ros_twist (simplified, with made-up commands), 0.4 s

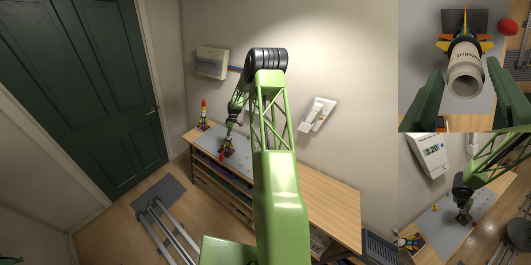R 909 119 230, 0 0 -100, -96 29 0, 53. Base. Camera 24 210 931, 76 14 -63, 18 -98 0

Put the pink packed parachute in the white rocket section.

twist: {linear: {x: -0.011, y: -0.063, z: 0.118}, angular: {x: 0.00, y: -0.01, z: 0.05}}
gripper: {position: 0.039}
cmd_vel: {linear: {x: 0.000, y: 0.000}, angular: {z: 0.000}}
